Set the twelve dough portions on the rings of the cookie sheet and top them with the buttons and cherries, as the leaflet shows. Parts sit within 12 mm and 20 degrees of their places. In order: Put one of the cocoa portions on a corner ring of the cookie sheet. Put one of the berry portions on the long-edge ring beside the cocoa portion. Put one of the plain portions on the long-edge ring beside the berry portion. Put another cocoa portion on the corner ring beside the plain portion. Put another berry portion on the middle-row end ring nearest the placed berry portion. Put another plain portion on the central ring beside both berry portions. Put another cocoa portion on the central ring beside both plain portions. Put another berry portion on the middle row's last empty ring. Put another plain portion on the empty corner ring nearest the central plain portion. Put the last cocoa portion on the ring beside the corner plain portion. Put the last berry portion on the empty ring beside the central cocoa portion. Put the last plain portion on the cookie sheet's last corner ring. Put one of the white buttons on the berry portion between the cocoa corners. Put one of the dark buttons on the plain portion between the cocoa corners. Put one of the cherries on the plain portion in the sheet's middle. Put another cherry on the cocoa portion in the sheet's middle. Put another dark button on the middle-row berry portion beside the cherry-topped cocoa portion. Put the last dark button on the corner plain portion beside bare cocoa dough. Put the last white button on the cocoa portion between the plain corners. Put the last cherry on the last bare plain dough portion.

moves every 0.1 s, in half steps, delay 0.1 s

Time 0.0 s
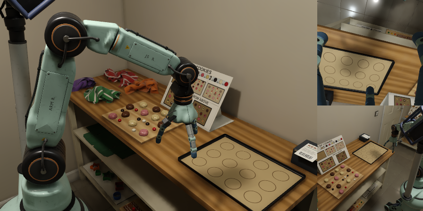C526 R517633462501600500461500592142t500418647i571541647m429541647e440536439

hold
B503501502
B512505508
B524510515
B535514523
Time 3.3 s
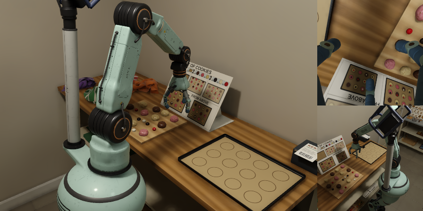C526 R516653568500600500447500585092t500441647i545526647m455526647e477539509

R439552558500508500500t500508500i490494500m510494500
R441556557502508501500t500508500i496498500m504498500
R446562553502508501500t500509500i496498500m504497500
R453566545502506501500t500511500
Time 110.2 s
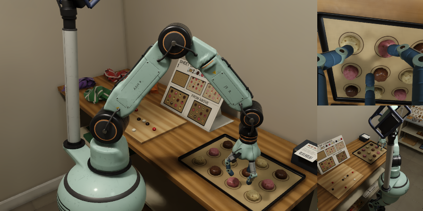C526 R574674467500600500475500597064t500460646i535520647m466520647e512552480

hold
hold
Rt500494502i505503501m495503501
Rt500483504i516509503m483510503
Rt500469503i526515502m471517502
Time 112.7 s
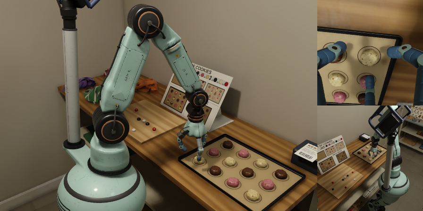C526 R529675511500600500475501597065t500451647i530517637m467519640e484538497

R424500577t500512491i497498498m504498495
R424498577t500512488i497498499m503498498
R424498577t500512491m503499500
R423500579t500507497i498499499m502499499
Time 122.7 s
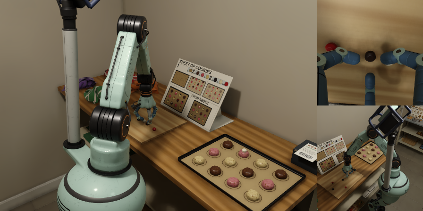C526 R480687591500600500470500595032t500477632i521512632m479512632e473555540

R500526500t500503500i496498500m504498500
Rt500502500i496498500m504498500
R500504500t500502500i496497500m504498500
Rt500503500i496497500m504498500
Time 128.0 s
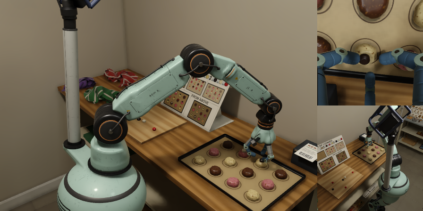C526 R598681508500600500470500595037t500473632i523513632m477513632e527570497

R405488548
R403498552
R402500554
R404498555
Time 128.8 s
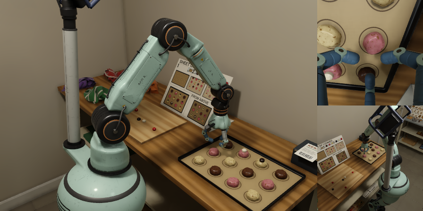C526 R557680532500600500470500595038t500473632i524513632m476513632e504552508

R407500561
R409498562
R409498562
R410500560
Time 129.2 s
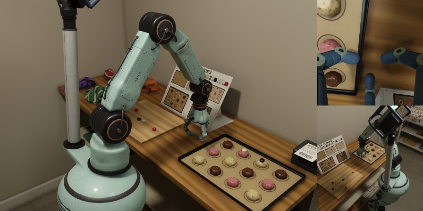C526 R534679547500600500470500595038t500473632i524513632m476513632e495548513

R411500563
R408500564
R409500562500500500500
R411500563
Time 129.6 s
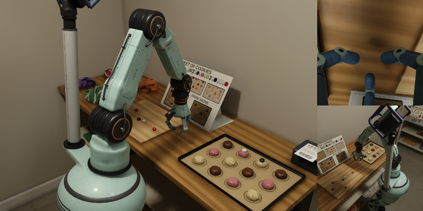C526 R516679559501600500470500595038t500473632i524513632m476513632e486546518

R411502563
R410506560
R414512558
R427522549
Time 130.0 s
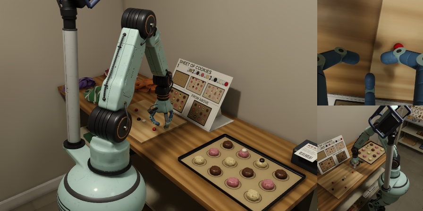C526 R496681572501600500470500595038t500473632i524513632m476513632e479547525

R449528536
R473518520
hold
R500500500
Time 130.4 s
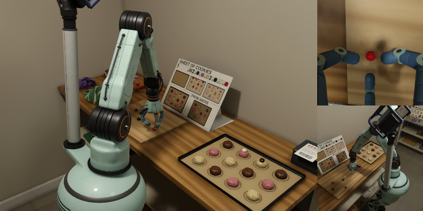C526 R489684576500600500470500595038t500473632i524513632m476513632e477549530

hold
R500504500t500506500i496498500m504498500
R500518500
R500532500i496498500
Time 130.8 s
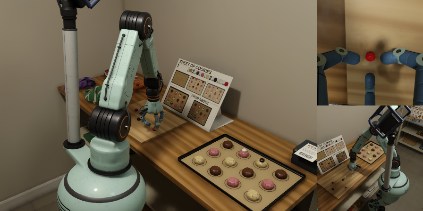C526 R489686576500600500470499595032t500477632i521512632m479512632e477550531

R500530500t500503500i496498500m504498500
R500522500t500502500i496498500m504498500
Rt500502500i496498500
Rt500503500i496498500m504498500
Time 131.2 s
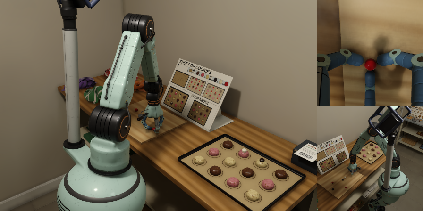C526 R489691576500600500470500595024t500480632i517510632m483510632e479553535

R500500500t500503500i496498500m504498500
Rt500504500i496498500
Rt500504500i496498500m504498500
Rt500504500i498499500m501499500
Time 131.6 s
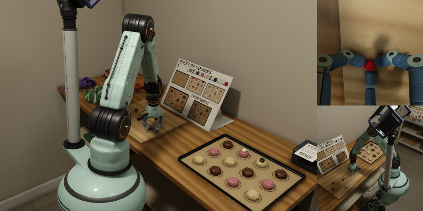C526 R489691576500600500470499595016t500484633i513508633m486508633e479553534

Rt500500499i499499499m501499499
Rt500501498i496497497m504498497
R501496498m505497497
R507470495t500503498i495497497
R518446485
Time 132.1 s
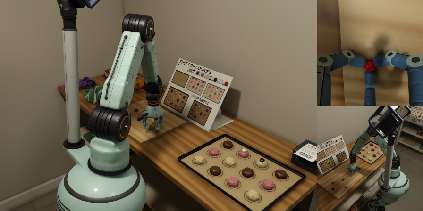C526 R489690576500600500470500595014t500484632i513507632m487507632e478551532

R543446464i495498498
R566462445
R578480436t500503499
R583494431
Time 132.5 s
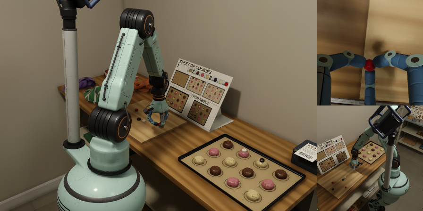C526 R500680567500600501470499595014t500484632i513507632m487507632e481545521

R584500430
R586500431
R587500429
R587502429
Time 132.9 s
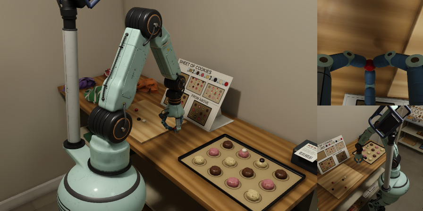C526 R519679552499600501470499595014t500484632i512507633m487507632e488545514

R583502431
R583500431
R584502430
R586502431
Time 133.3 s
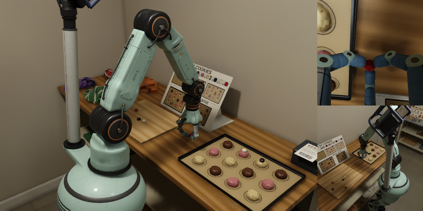C526 R537679537500600501470499595014t500484632i512507633m487507632e496547508

R586502431
R585502432
R585504432
R584508430500500500500
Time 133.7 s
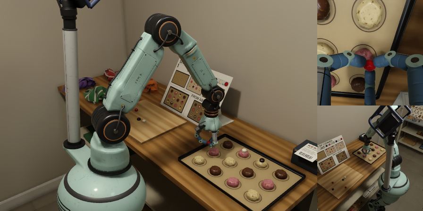C526 R556680522500600500470499595014t500484632i512507633m487507632e505551503

R575518438
R566530447
R541540468
R516540488
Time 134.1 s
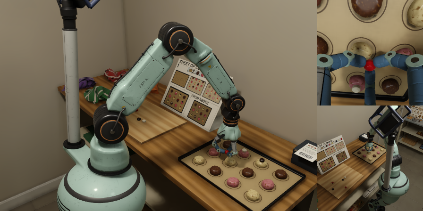C526 R571684509499600501470499595014t500484632i512507633m487507632e516558499

R504524497
hold
hold
R500502500
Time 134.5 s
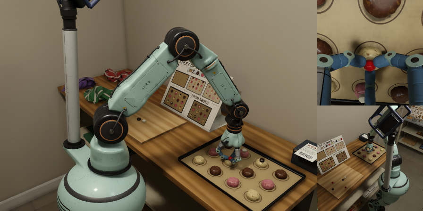C526 R572689508500600500470499595014t500484632i512507632m487507632e517559499

Rt500502499i497498498m503498499
R500500500t500501499i499499499m501499499
Rt500499500i501501500m499501500
Rt500497500i503502500m497502500
R500500500t500495500i504503500m496503500
R500488500t500487501i511507500m490506500
R495472502t500490501i510506500m490506500
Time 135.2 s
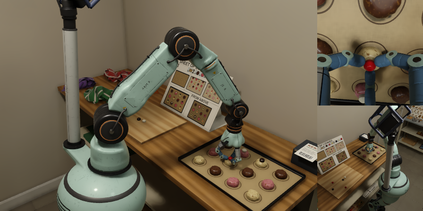C526 R572688508499600500470499595025t500478632i517510632m483510632e517559499

R468460508t500495500i507504500m494504500
R439460517i502501500m498501500
R413474525
R399488534
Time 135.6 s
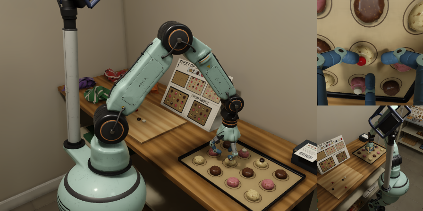C526 R563680511500600500470500595038t500473632i524514632m476514632e506550499

R396496541
R398498545
R399500552499500502500
R402500554
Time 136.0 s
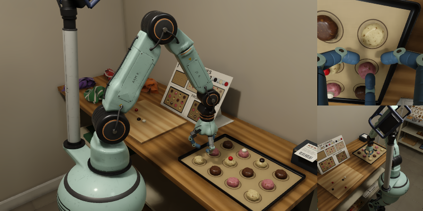C526 R538680521500600500470500595038t500473632i523514632m477514632e494544503

R404500559
R406500563
R409500566
R411498570
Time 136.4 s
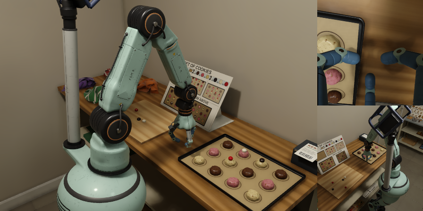C526 R519680533500600500470500595038t500473632i523514632m477514632e485541507

R413500571
R417500573
R417500577
R417500580
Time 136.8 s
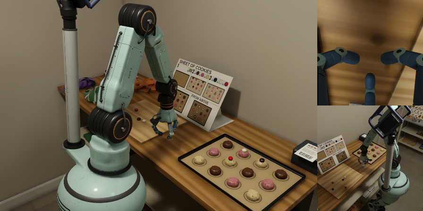C526 R498679550500600500470500595038t500473632i523514632m477514632e478541513

R417500580
R417500580
R420500579500500500500
R419500581
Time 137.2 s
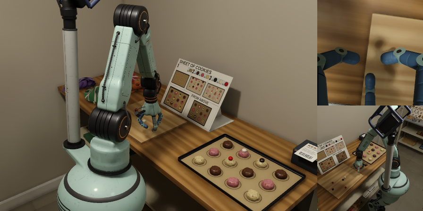C526 R480679567501600500470501595038t500473632i523514632m477514632e472543522

R417500580
R417502580
R418502578
R417502577
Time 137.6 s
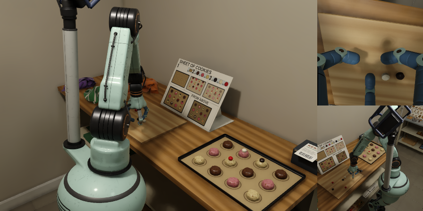C526 R464679582501600499470501595038t500473632i523514632m477514632e464548532

R413506576
R417512569
R433522557
R451528539
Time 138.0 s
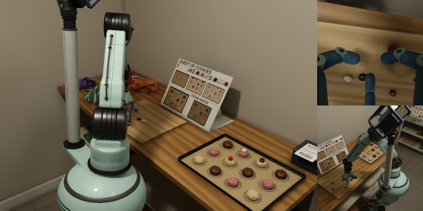C526 R445682598500600499470501595038t500473632i523514632m477514632e456554542

R472520521
hold
hold
hold
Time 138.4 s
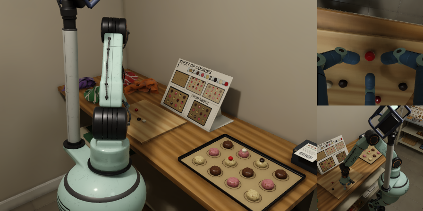C526 R441684601500600500470500595038t500473632i523514632m477514632e454557545

R503518499t500506500i496497500m504498500
R503534499
R500534500
R500522500t500503500i496498500m504498500
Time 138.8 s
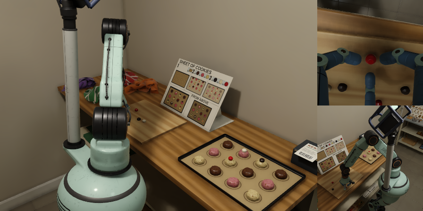C526 R441689601500600500470500595030t500478632i520511632m479512632e454560548

R500512500t500502500i496498500m504498500
Rt500502500i496498500
R500500500t500503500i496498500m504498500
Rt500503500i496498500m503498500
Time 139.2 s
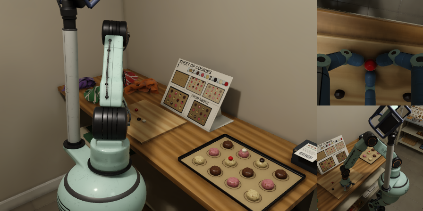C526 R441691601500600500470500595022t500481632i516509632m483510632e454560548

Rt500504500i496498500m503498500
Rt500504500i496498500m503498500
Rt500499500i500500501m504498500
Rt500500499i499499499m501499499
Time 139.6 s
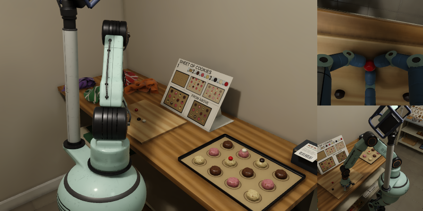C526 R441691601500600500470500595016t500483633i513508633m487508633e454560548

R501496498t500502498i496497497m504498497
R508470493m503498497
R519444486i497498498m502499499
R546446466
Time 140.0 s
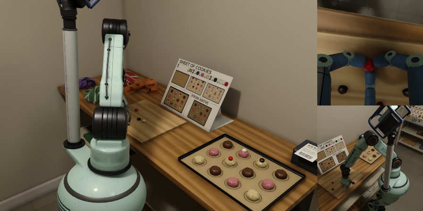C526 R443684600500600500470500595014t500484632i513507632m487508632e455556544

R571464445i497499498
R583478436
R587492433i496498498m503498498
R588500432t500503499m504498498
